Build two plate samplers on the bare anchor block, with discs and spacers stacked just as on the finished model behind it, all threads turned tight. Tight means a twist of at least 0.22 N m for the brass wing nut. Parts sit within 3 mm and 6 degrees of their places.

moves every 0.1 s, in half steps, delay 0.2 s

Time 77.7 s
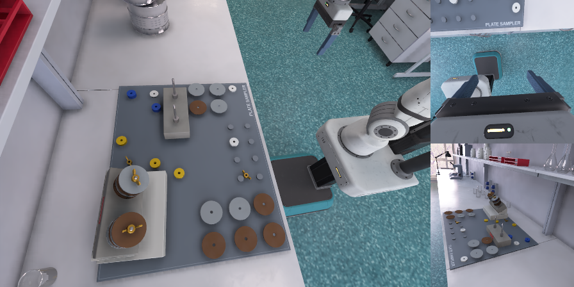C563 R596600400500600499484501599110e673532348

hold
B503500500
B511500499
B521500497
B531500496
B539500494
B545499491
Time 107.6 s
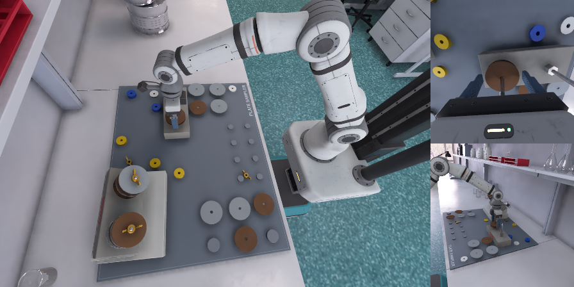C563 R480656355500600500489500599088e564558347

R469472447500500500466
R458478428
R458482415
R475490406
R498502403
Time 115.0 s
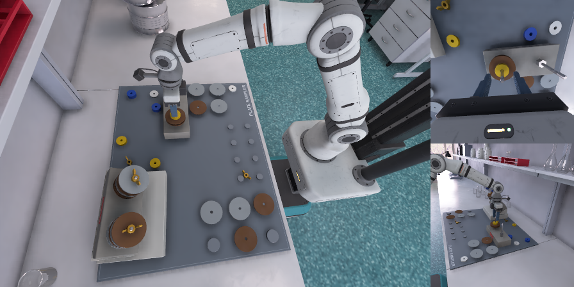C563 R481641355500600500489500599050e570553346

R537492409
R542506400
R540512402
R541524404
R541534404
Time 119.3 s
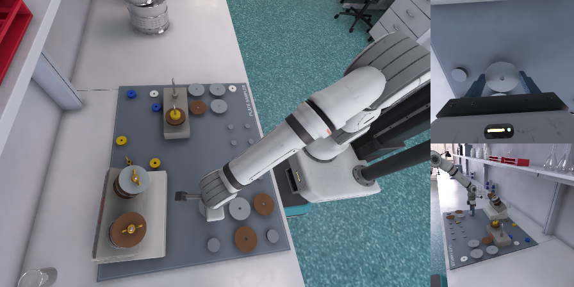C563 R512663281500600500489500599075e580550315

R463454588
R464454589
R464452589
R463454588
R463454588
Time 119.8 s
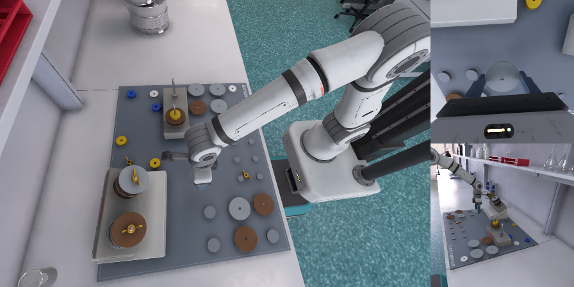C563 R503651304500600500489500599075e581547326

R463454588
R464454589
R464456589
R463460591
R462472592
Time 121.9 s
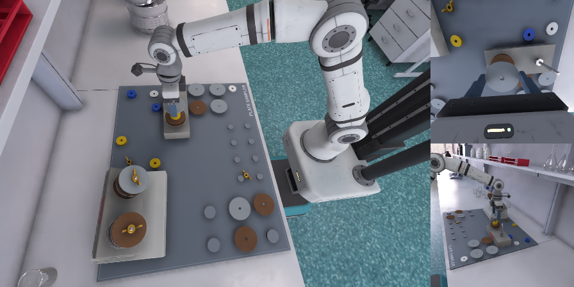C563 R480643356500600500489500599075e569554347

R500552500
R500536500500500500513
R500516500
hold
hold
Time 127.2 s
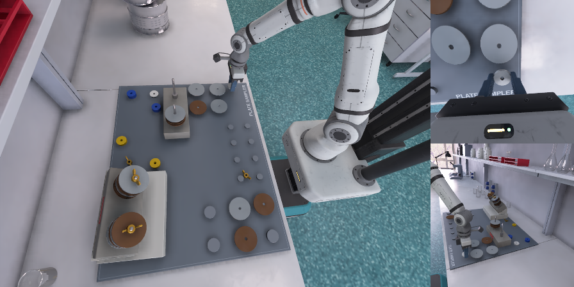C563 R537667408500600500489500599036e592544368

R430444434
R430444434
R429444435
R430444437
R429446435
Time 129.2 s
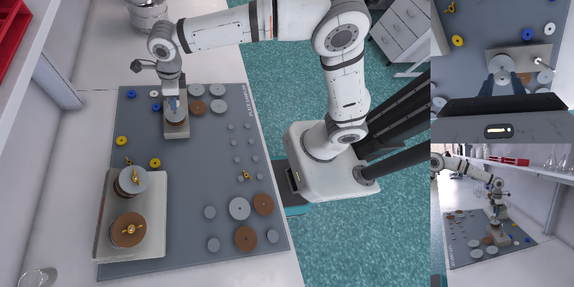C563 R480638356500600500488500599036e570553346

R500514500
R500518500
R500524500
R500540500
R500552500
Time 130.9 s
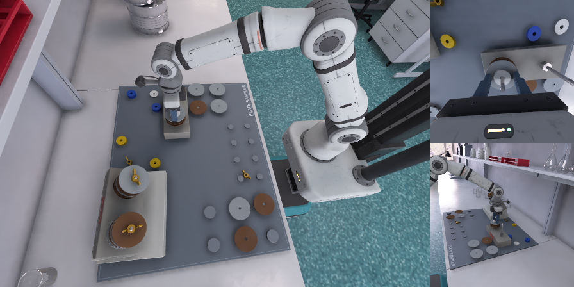C563 R481651356501600500489500599049e566556347

R565464460500490500539
R579474446500488500500
R583488435500488500500
R577506423500488500500
R568522416500486500500
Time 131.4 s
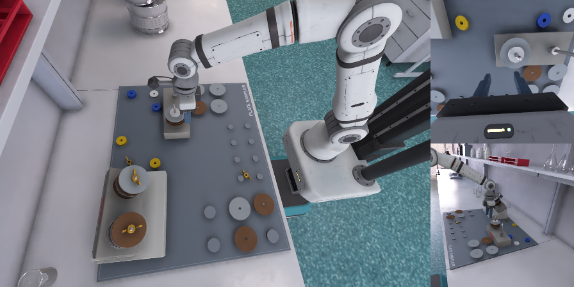C563 R496643345500600500481500598060e581545342

R560530412498486499500
R559534411498488499500
R560534412498488499500
R559534411500486500500
R557532410500486500500
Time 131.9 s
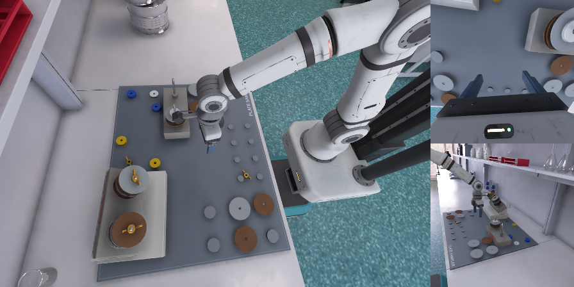C563 R513651322500600501470499595088e591541334

R554532407498486499500
R549528404498488499500
R543526401498488499500
R540522399498486499500
R539520398497486500500
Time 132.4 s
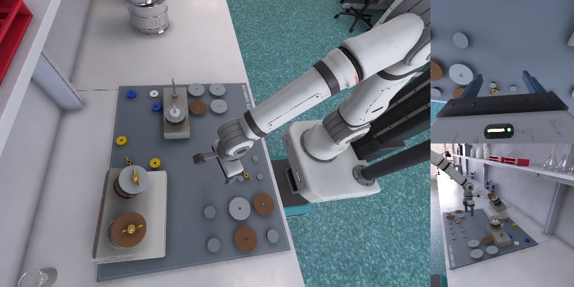C563 R527659296500600501458499591088e594541325

R537520396499486502500
R537522396500488500500
R537522396498488499500
R539522398498486499500
R536518401498486499500
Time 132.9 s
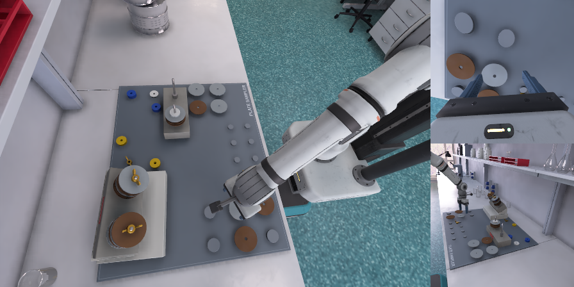C563 R536664272500600501448499586088e594544313

R533518408498488499500
R525514430497492500500
R516510454499494502500
R508504478
R502500491
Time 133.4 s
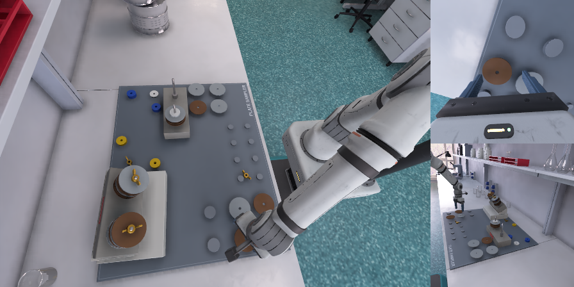C563 R544668251500600501440499580088e594548302

R500498500498500499500
hold
hold
R500514500
R503528500
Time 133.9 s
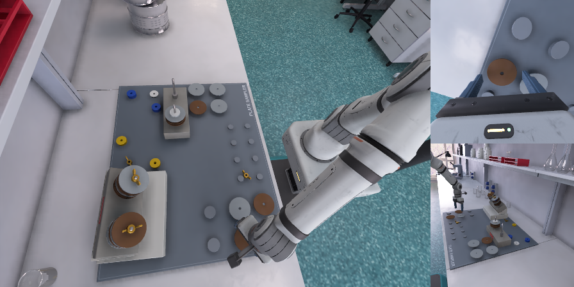C563 R544668251500600500440500580088e594548301

R503534500
R502528501
R502516501
hold
hold
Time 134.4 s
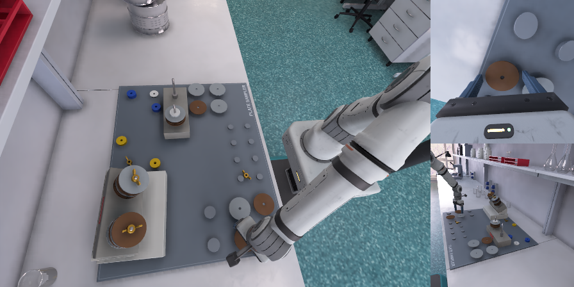C563 R545675251500600500440500580088e591550299

R500500500500500500475
hold
hold
hold
hold
hold
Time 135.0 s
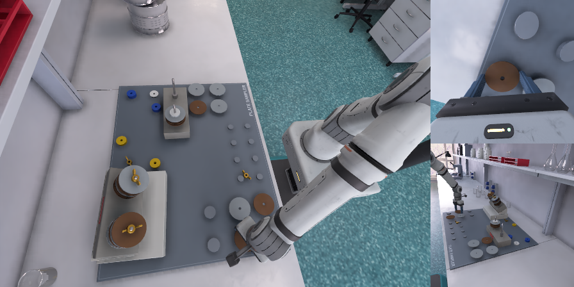C563 R545675251500600500440500580074e591550299

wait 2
R499480504
R493460512
R478450537500506500500
R464452561500512500500
R453458578500514500500
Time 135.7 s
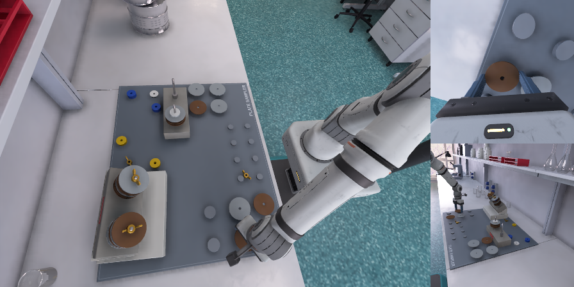C563 R544670252500600500440500580074e593548303

R448460587500514500500
R446462590503514500500
R446462593503514500500
R446462590502514501500
R446462590502514501500
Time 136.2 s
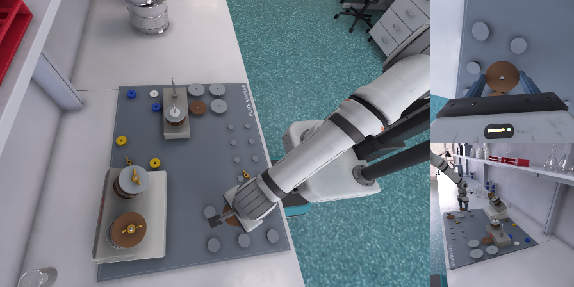C563 R530658276501600500452500588074e593543315

R446462590502514501500
R446462590500514500500
R446460590500514500500
R447462591502514501500
R446462590502514501500
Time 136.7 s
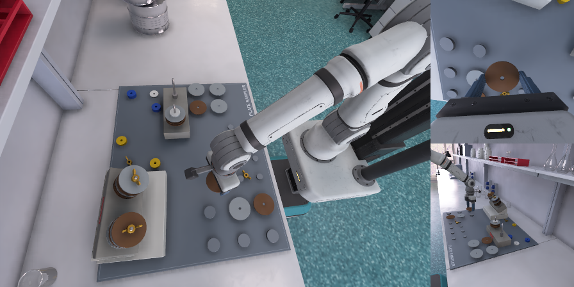C563 R515648299500600499463501593074e591542326

R446462590502514501500
R445462591501516498500
R446464590501516498500
R445468591502514501500
R445474591502514501500
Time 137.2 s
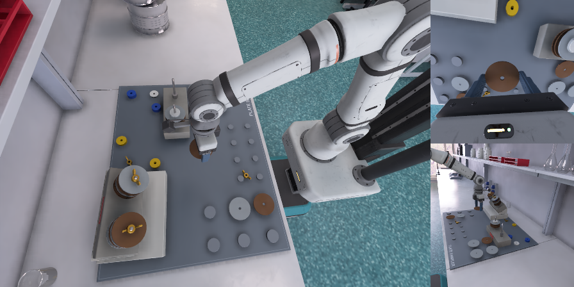C563 R501639322501600500476500597074e586543334

R445486594502512501500
R442500595500510500500
R445512591500508500500
R449518582502506501500
R463518562502504501500
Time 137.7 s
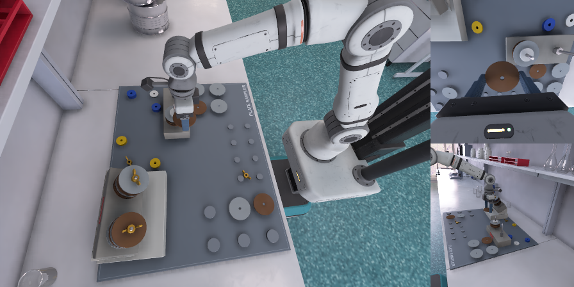C563 R486636346501600500486501599074e575549342

R475512541502504501500
R488504521
hold
hold
hold
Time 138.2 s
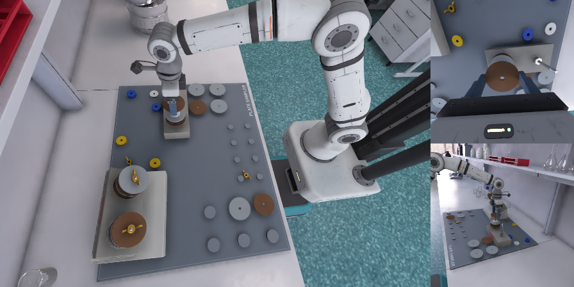C563 R480639356500600500489500599074e570554346

R500508500
R500516500
R500520500
R500520500
R500532500
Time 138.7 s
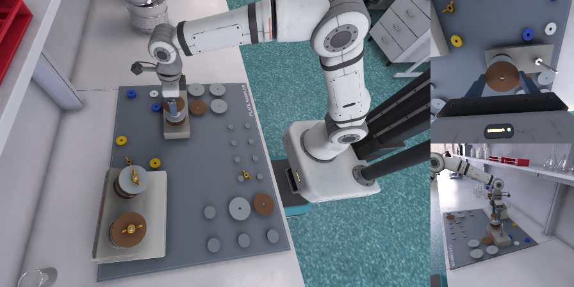C563 R480641356500600500489500599074e569554346

R500542500
R500540500
R500528500500500500514
R500514500
hold
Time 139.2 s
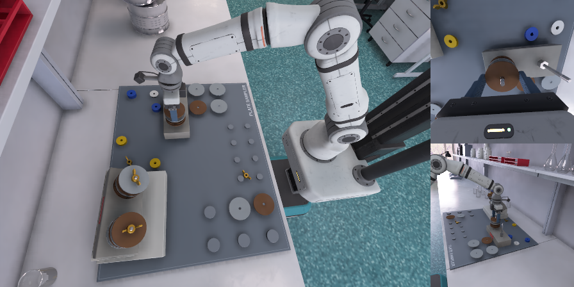C563 R480650356500600500489500599076e567556347

hold
hold
hold
R499480502
R495462506
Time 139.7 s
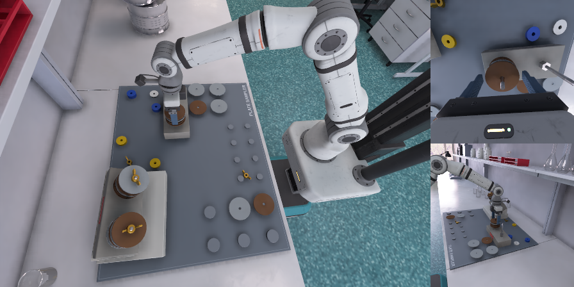C563 R480651356500600500489500599088e566556347

R480454522500504500500
R462464538500508500466
R441490558500512500500
R433518567500512500500
R439554564500510500500
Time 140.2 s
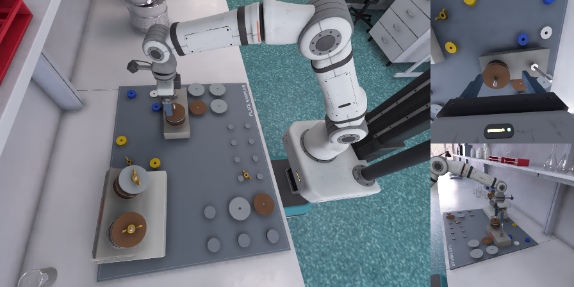C563 R471644365500600500495500600079e562560350

R449578551500508500500
R459586541500506500500
R464582535502506501500
R473564527
R481542518
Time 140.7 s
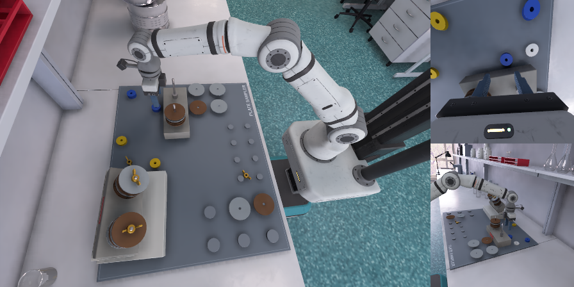C563 R459663377501600500501500600054e548579357

R492520509
hold
hold
hold
R497510497
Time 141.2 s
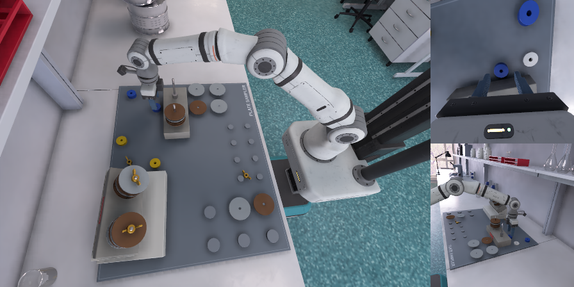C563 R458667378500600501501499600054e546584359

R495524496
R497534497
R498536499
R501534498
R500528500
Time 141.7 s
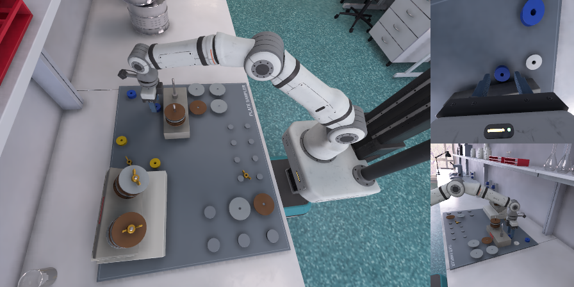C563 R457673378500600501501499600054e544586359

R500514500
hold
hold
R500500500500502500472
hold
hold
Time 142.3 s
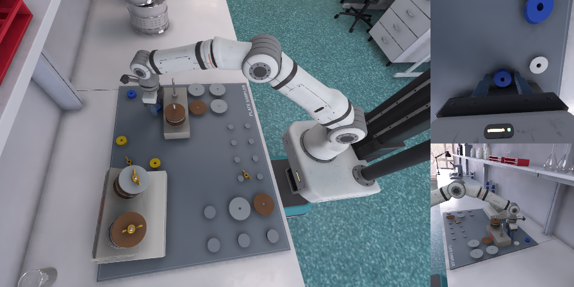C563 R457677378500600501502499600054e544588359

hold
hold
hold
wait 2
R502480501
R502456501
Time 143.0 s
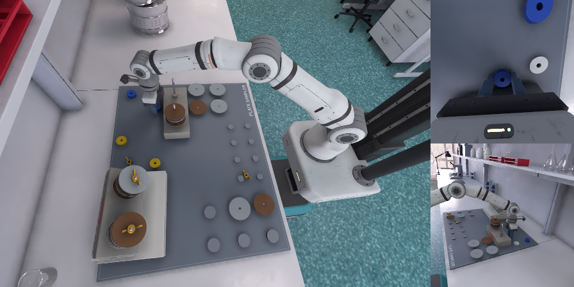C563 R457677378500600501502499600037e543588359

R500426500
R501408498
R501398498
R503392500
R503394500
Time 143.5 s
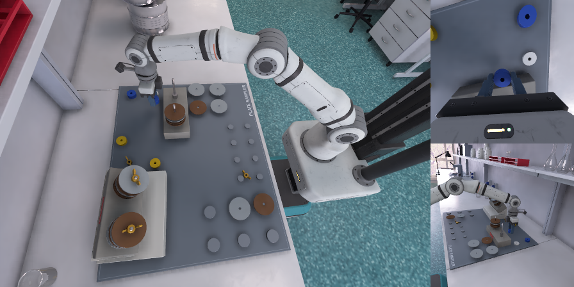C563 R457656378500600501502499600037e547582358

R507402495498498499500
R522426479498496499500
R540450463500492500500
R561474444500490500500
R572490432500488500500
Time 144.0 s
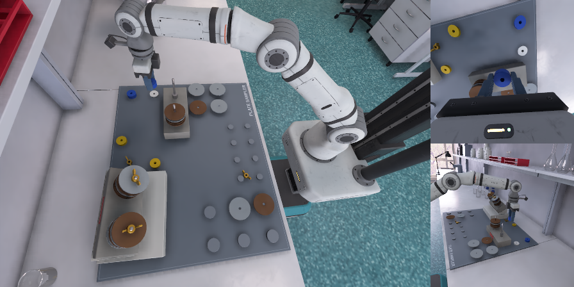C563 R461637374500600500499500600037e553572356

R575504429500488500500
R568508434500488500500
R553508450498492499500
R535508466498496499500
R518506484
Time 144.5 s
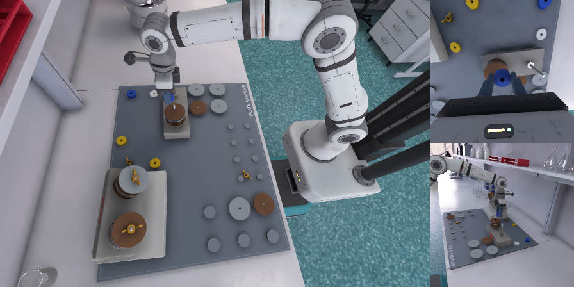C563 R478637358500600501489499599037e568555347

hold
hold
hold
R499506502
R499512502
R500516500
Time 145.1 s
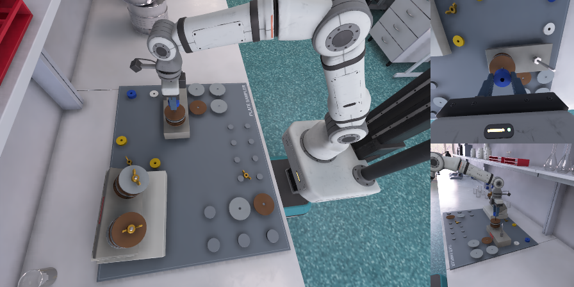C563 R480638356500600500489500599037e570553346

R500518500
R500528500
R500538500
R500538500
R500528500500498500513
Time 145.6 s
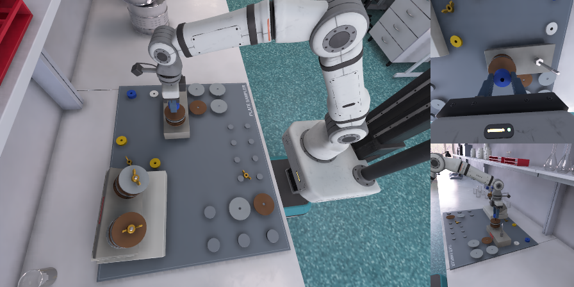C563 R480644356500600500489500599037e568555347

hold
R500504500500500500500
hold
hold
hold
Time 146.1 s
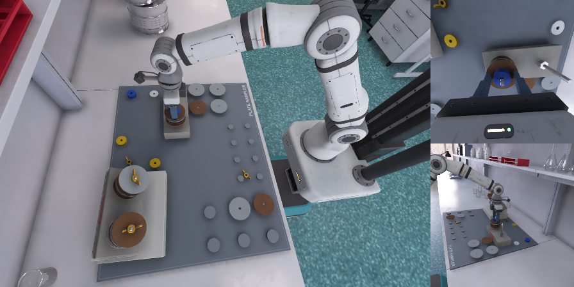C563 R480649356500600500488500599050e567556347

R500478500
R501456498
R508438491
R518436478
R535454454
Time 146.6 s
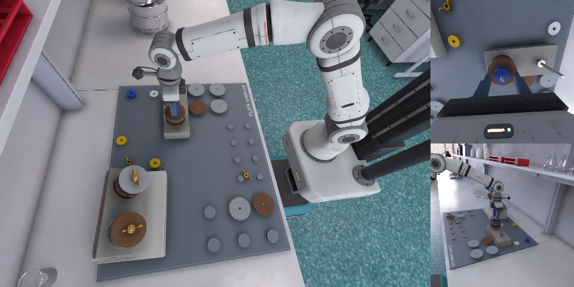C563 R481641355500600500489500599050e570554346

R552476432500500500539
R564494418
R564502413
R566512412
R564522410
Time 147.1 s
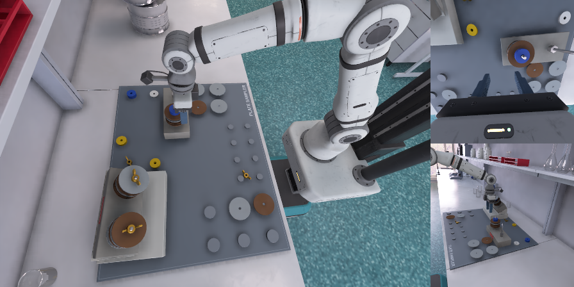C563 R495635336500600501489499599068e582545339

R563532415
R561540418
R561546418
R561546418
R561548418
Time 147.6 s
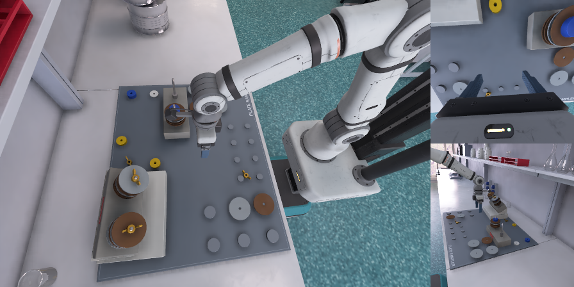C563 R510644316500600501489499599089e591541332

R559548419
R558548418
R559546417
R561546418
R559548419
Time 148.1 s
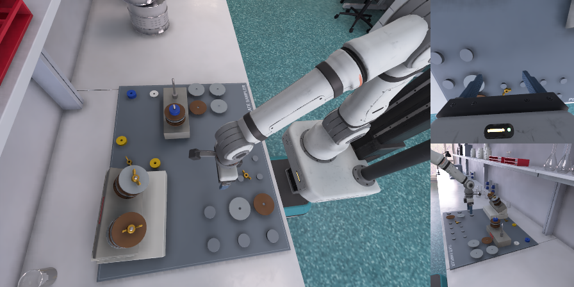C563 R525656295500600501489499599089e594541324

R557546423
R552542429
R542532444
R527522463
R512510482
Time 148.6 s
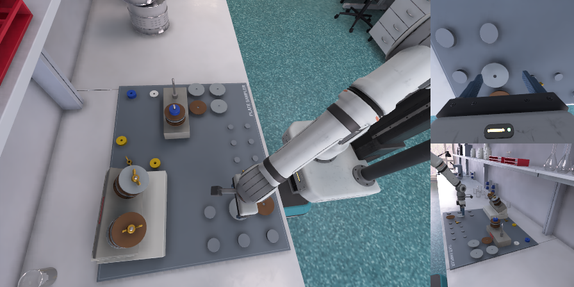C563 R540668276500600501489499599089e594543314

R505502494
hold
hold
R499512502
R500526503
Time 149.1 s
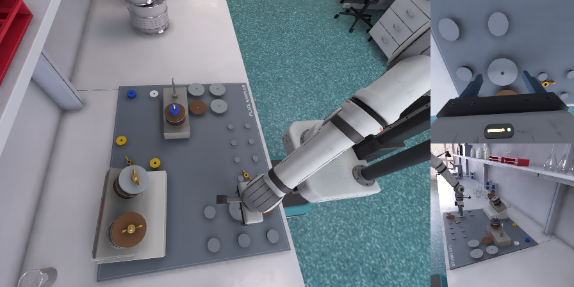C563 R541669274500600501489499599089e594543313

R502532501
R502528501
R500516500
hold
hold
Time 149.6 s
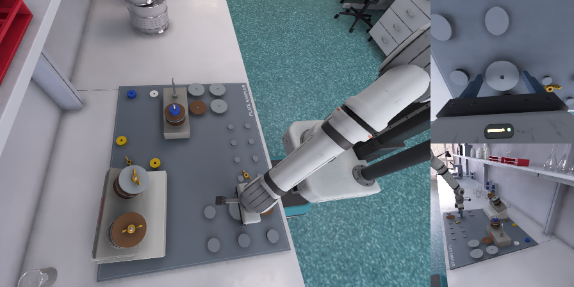C563 R541675274500600501489499599089e591545310

R500498500500500500475
hold
R500500500
hold
hold
hold
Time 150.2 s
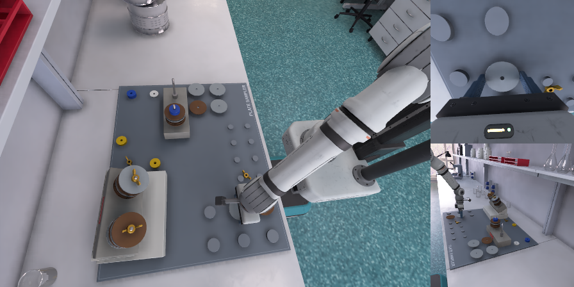C563 R541675274500600501489499599075e591545310

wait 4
R500502500
hold
hold
R499482504
R493462512
R475448534
R458446559
R444450576
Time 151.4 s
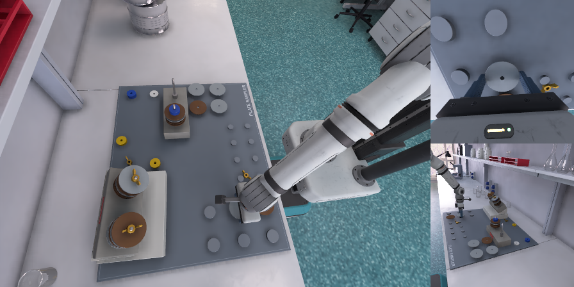C563 R540670276500600501489499599075e594543314

R439452582500500500500
R438454584
R438454584
R438454584
R437454585
